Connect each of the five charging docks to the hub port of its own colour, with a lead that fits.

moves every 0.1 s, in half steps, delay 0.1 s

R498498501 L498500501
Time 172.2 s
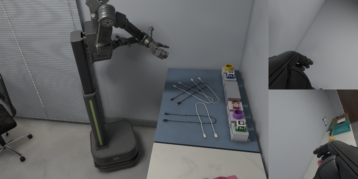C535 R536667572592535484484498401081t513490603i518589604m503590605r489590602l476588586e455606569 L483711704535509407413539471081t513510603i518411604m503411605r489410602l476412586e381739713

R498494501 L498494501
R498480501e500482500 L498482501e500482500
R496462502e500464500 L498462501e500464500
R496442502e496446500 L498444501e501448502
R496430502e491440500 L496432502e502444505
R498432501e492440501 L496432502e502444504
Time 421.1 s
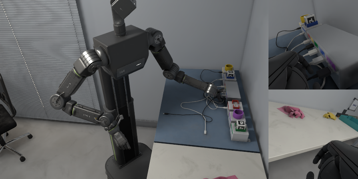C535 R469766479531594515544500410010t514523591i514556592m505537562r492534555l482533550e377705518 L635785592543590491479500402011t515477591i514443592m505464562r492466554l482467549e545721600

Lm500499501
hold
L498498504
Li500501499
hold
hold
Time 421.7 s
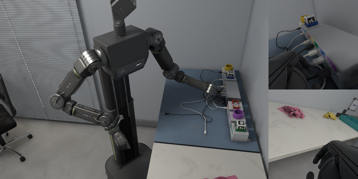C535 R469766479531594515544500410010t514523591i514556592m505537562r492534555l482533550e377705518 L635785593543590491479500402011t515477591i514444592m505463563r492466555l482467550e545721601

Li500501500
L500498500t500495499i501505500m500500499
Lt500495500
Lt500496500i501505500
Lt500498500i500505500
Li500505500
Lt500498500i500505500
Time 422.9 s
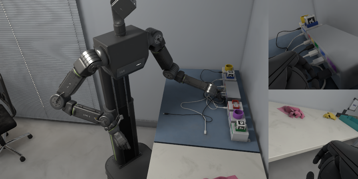C535 R469766479531594515544500410010t514523591i514556592m505537562r492534555l482533550e377705518 L635784593543590491479500402000t515470591i516455592m505463562r492466555l482467550e545721601

Lt502485491i503515490
Ll500500498
Lm500500497r500500498l500500498
Lr500500498
Lm500500497r500500498l501500498
Lm500500498r500500498
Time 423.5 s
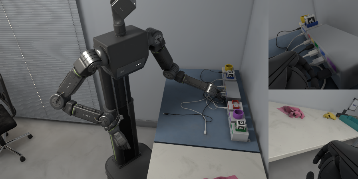C535 R469766479531594515544500410010t514523591i514556592m505537562r492534555l482533550e377705518 L635785593543590491479500402000t515469590i516456591m505463557r492466551l482467546e545721601

hold
Lm500500498r500500498l500500498
L502498496
L506498496
L508500494m500499498r500499499l500499499
L512500496
L514500494
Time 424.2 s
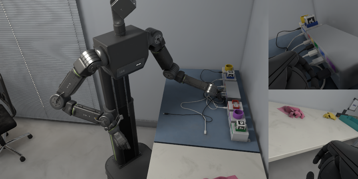C535 R469766479531594515544500410010t514523591i514556592m505537562r492534555l482533550e377705518 L635784593543590491479500402000t515469590i516456591m505462553r492466548l482466543e546720600

L516500494
L518500494r499499499l500499500
L520500494
L522502494500500502500
L520502494
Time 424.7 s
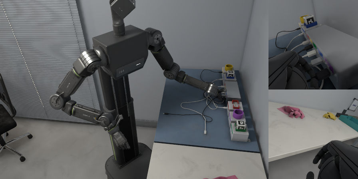C535 R469766479531594515544500410010t514523591i514556592m505537562r492534555l482533550e377705518 L637784592543590491479500402000t514469590i516456591m505462552r491465547l482465543e547720599

L522500492
L522498492
hold
hold
L520498494
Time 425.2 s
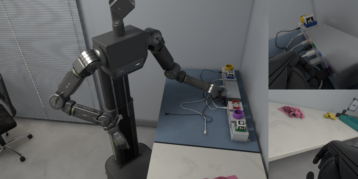C535 R468766479531594515544500410010t514523591i514556592m505537562r492534555l482533550e377705518 L637785592542590491480500402000t513468589i516456591m505462552r491464547l482465543e549719598

L510500498t503488494i502512493m500500501r500500501
L500500502500500500500t502495497i501503497m500500502r500501503l501501503
L498500502t501503500i499494500m500503507r501503505l501502505
Lt502505501i499492501m500502507r500501504l501502506
Lt502505501i499492501m500501506
L498500502i499493501m500499503r500500502
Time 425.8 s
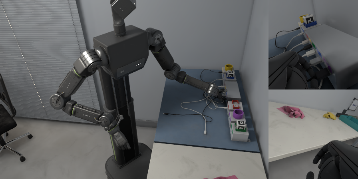C535 R469766479531594515543500410010t514523591i514556592m505537562r492534555l482533550e377705518 L637785592542590491479500402000t514471590i516452590m505464558r492467552l482467548e547720599

Lt501503501m500499503l500500501
Li499500500r500500502
Li500502500m500500501
Lt500499500
Lr500500501
Lt499502500i499497500
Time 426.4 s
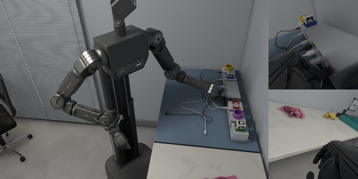C535 R469766479531594515544500410010t514523591i514556592m505537562r492534555l482533550e377705518 L637785592542590491479500402006t515474591i515447591m505464562r492466555l482467550e547720599

hold
L498500502i500497500
hold
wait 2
L486480502t500501500i499497501
L472460502500502500500
